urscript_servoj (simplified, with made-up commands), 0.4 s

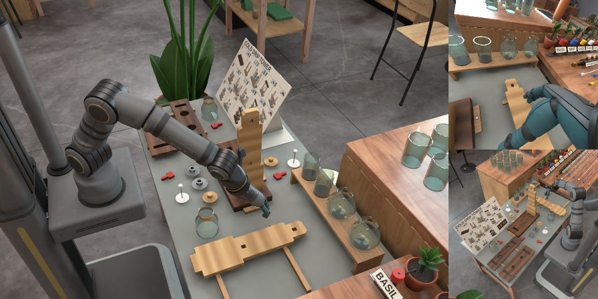R joints 51 24 12 98 12 37 13, 466 -259 163, 8 46 -89, 59 -74 -33, 81, tips 13 -10 103, 18 89 104, 3 89 106. Torso joints 469. Base. Camera 169 -904 1011, 24 70 -67, 94 -34 -3
servoj([0.8868, 0.4269, 0.2174, 1.7068, 0.2030, 0.6384, 0.2269])
rq_move(0)
set_thumb([0.013, -0.010, 0.103])
set_index([0.018, 0.089, 0.104])
set_middle([0.003, 0.089, 0.106])
set_torso([0.469])
set_base([0.000, 0.000, 0.0000])

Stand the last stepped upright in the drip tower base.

servoj([0.5637, 0.4303, -0.0617, 1.7116, -0.2078, 0.6527, 0.7353])
set_thumb([0.013, -0.011, 0.104])
set_middle([0.003, 0.089, 0.105])
set_base([0.000, 0.000, -0.0006])
